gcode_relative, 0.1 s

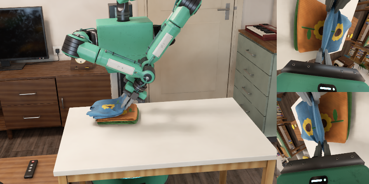R 525 -64 876, -14 -56 -82, 12 81 -57, 7. L 399 -48 876, -3 -59 -81, -9 -80 59, 7. Base. Camera 2010 -203 1586, -91 13 -39, 15 99 -3

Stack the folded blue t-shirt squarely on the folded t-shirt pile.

T1 G91 G1 X0.1 Y2.3 Z-3.6 A0.0 B0.0 C0.0 S4.1
T2 G91 G1 X0.4 Y2.4 Z-4.4 A-0.6 B0.4 C-0.2 S5.0
